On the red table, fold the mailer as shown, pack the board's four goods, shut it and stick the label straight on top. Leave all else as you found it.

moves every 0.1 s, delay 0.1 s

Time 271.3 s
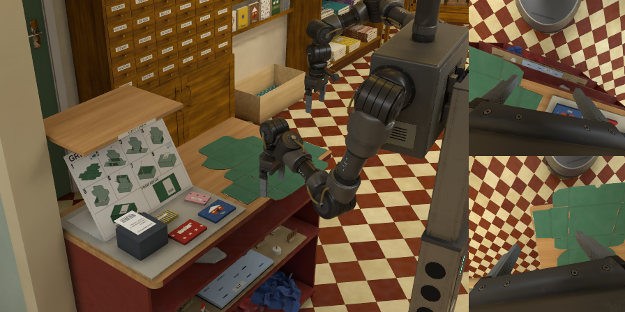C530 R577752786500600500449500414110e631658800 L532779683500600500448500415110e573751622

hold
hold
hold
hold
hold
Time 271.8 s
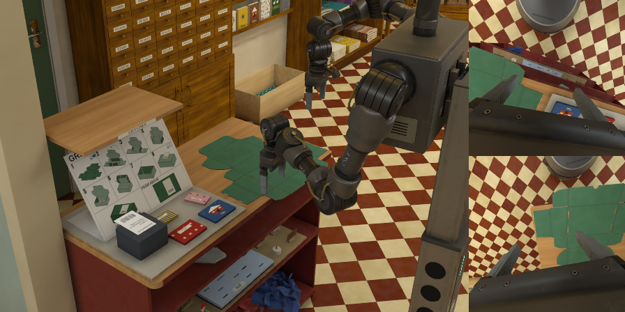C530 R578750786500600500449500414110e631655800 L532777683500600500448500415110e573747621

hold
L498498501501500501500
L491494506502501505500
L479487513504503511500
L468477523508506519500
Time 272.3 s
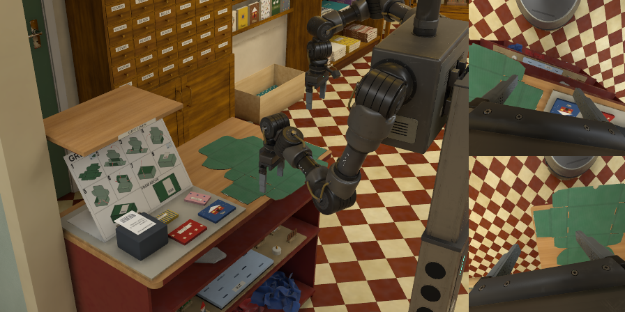C530 R578749786500600500449500414110e631655800 L530775684496600502447499415110e573746621

L461466532512509525500e467492496
L459454542515513529500e460488495
L463444549518517532500e451483494
L472436555521523533500e442477490
L488435554521529531500e438470487
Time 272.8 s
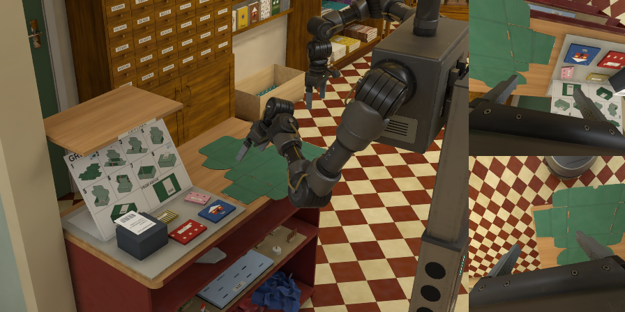C530 R578749786500600500449500414110e631654800 L511755703454584528433489426110e555741619

L504442547517533527500e437463486
L516457534511535522500e438456483
L522474518505536517500e440450481
L522492499497535512500e444445478
L515508480490531507500e450442476
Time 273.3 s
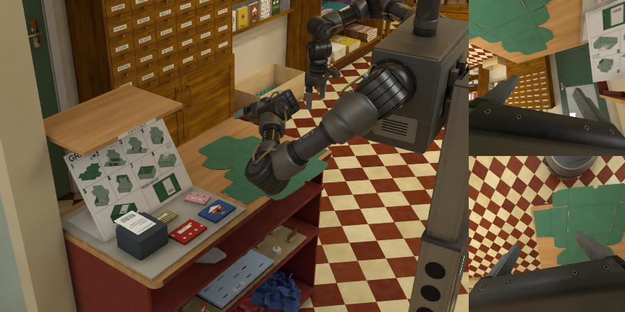C530 R578750786500600500449500414110e631654800 L515733720455555570411468468110e524722611

L505519463484526503500e456439474
L495524448480520500500e462438472
L486523439478514498500e469440471
L480519433477509497500e476442471
R500499500 L478515431478504496500e483447473
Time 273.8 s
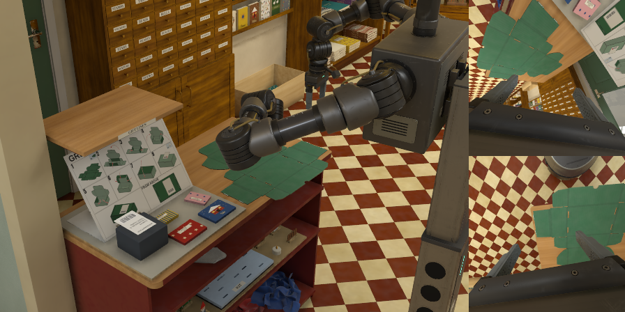C530 R578749786500600500449500414110e631655800 L515742699479574564408463512110e504693598

L479510433480500495500e489454475
L481506439482498495500e493462478
L484502449485497495500e496470482
L488501460489497496500e498476485
L492500472492497497500
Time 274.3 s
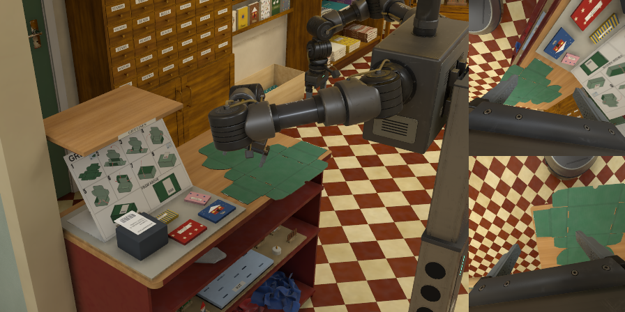C530 R578749786500600500449500414110e631654800 L506745669486591540405476520110e498673585

L496499485
hold
L500500500499500500500
hold
hold
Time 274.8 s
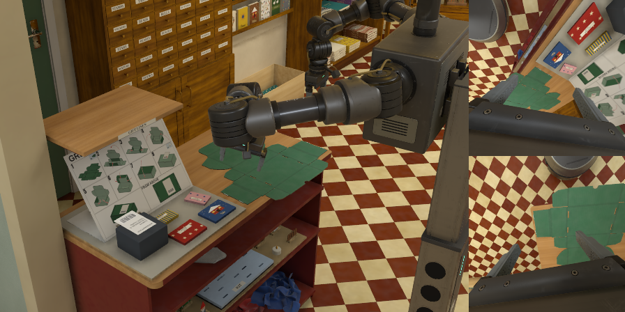C530 R578749786500600500449500414110e631654800 L505745664487593534404479519110e498668582

R497499494501493502460
R493498488502486504460
R489497482504478506460
R487497479505474507460
R486497476505471508460
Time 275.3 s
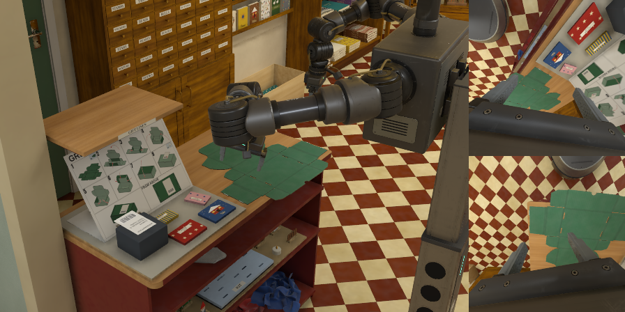C530 R575749781494600503468501405073e630654799 L505745664487593534404479519110e498668583

R486496475505470508460
R485496475504470509460e497497499
R486496475504471508463
R486496475505471508500
R486496475505471508500
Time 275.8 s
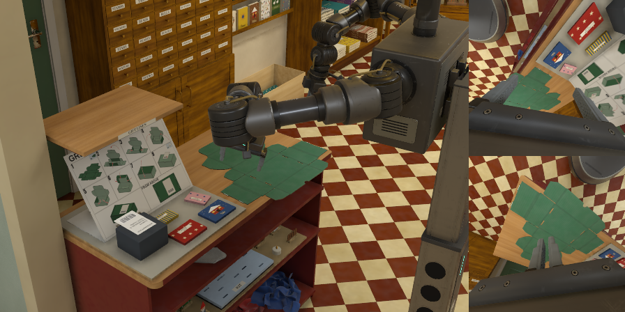C530 R568747768478597504518508402001e628654799 L505745664487593534404479519110e498668583

R486497475504471509500
R486497476504472508500
R489497480504477507500
R492497485503483505500
R496499491501491503500
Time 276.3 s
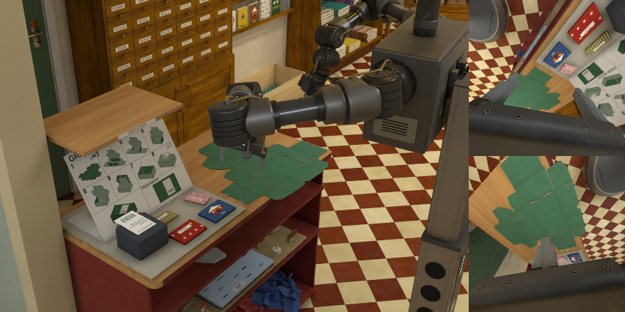C530 R562745757465593498557520420000e626656798 L505745664487593534404479519110e498668583

hold
hold
R501500501500500500500
hold
R500499500
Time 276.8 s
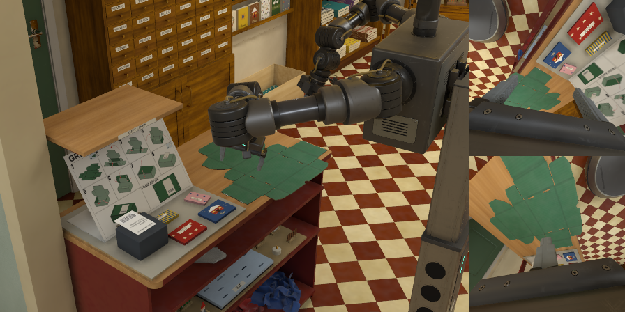C530 R561745755463593496561521424000e627657798 L505745664487593534404479519110e498668583

B500500498
B500500490
B500500479
R501500501 B500500468
R502501502 L502499502 B500500459
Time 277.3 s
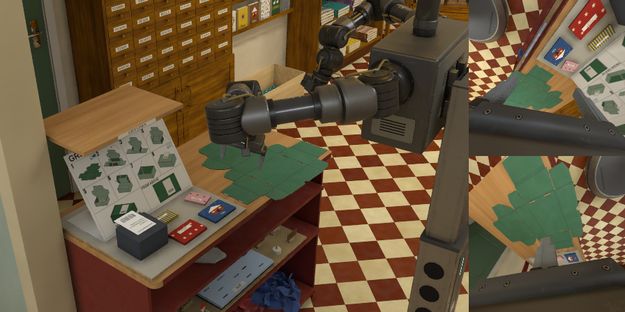C530 R565745758463593498558521421000e631656799 L506745669488593535405479523110e496668587

B500500449
B500500441
R501500500 L501500501 B500500435
B500500429
R502499500 B500500424
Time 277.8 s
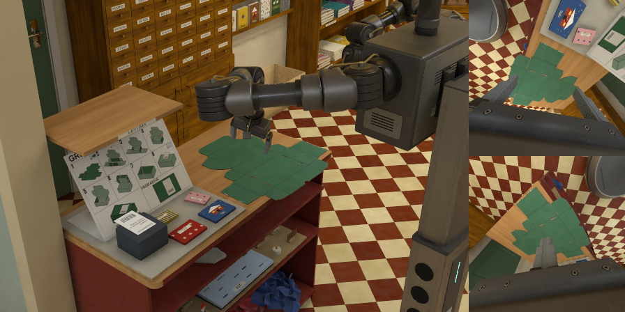C530 R591745772464593506540521411000e661657797 L514745697496593536412479543110e488668616

B500500422
B500500421
B500500420
B500500421
B500500424
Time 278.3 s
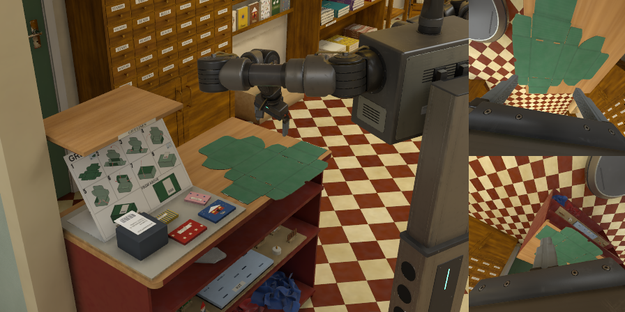C530 R631745780467593516512521403000e706656784 L535745732506593536428479567110e486668662

B500500428
R500500500 B500500435
B500500443
B500500451
R498500499 B500500460
